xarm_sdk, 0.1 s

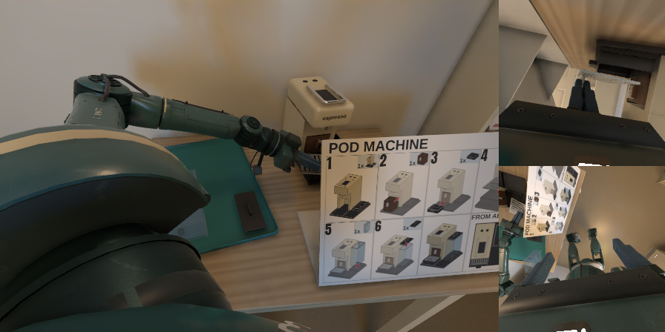R 411 -64 552, 0 0 -100, 0 -100 0, 110. L 523 320 93, 64 -60 -48, 67 74 -2, 3. Base. Head 50 41. Camera 83 65 507, 48 58 -66, 77 -64 0
right.set_servo_cartesian([411.4, -63.8, 551.7, -180.0, -0.1, 0.0])
right.set_gripper_position(850)
left.set_servo_cartesian([523.4, 320.1, 93.0, -178.2, 61.3, 139.3])
left.set_gripper_position(24)
base.move(0.0, 0.0, 0.0)
head.move(50.4, 41.2)

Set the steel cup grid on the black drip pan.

right.set_servo_cartesian([411.4, -63.9, 551.7, -179.9, -0.1, 0.0])
left.set_servo_cartesian([545.1, 313.7, 87.5, -179.2, 61.6, 148.5])
left.set_gripper_position(2)
base.move(0.1, 0.0, 0.0)
